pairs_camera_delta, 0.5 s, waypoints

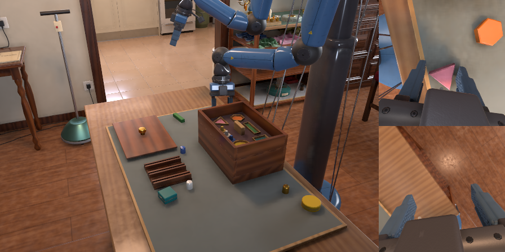R -68 -402 1542, -32 81 50, 9 -50 86, 94. L 132 -52 1341, 3 97 23, -100 4 -2, 53. Base. Camera 1436, -2 -87 -50

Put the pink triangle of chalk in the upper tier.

R: position x=+0 y=+0 z=+0 | L: position x=+0 y=+0 z=+0 rotation rx=+0.0 ry=+0.0 rz=+0.1 grip=-18 | base forward=+0 left=+0 turn_left=+0.0
